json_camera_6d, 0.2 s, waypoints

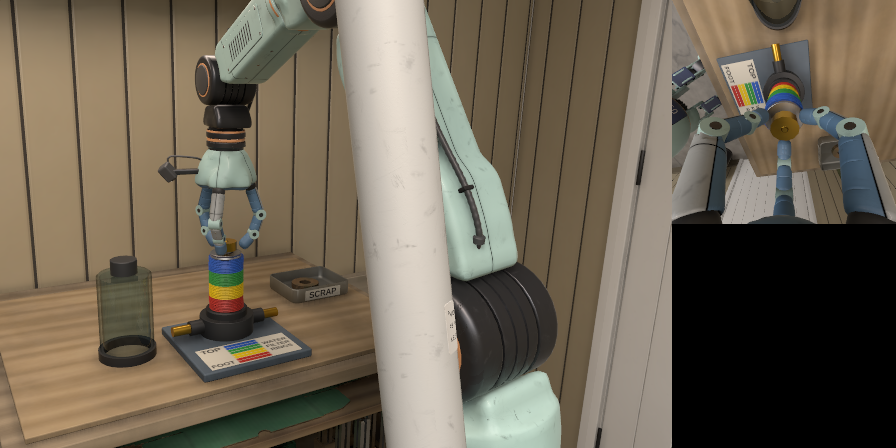R -176 27 1004, -4 97 25, 13 -24 96, 41, tips 0 -28 147, 25 14 147, -24 15 147. Base. Camera 1275, 4 -97 -24
{"arm": {"position": [-0.176, 0.027, 1.004], "rotation": [-0.991, -0.069, 0.112, 0.126, -0.245, 0.961], "gripper": 0.041, "thumb": [0.000, -0.028, 0.147], "index": [0.025, 0.014, 0.147], "middle": [-0.024, 0.015, 0.147]}, "base": [0.000, 0.000, 0.000]}

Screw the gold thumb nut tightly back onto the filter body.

{"arm": {"position": [-0.175, 0.027, 1.004], "rotation": [-0.940, 0.054, -0.338, -0.340, -0.250, 0.906], "gripper": 0.041, "thumb": [0.000, -0.028, 0.147], "index": [0.025, 0.014, 0.147], "middle": [-0.024, 0.015, 0.147]}, "base": [0.000, 0.000, 0.000]}
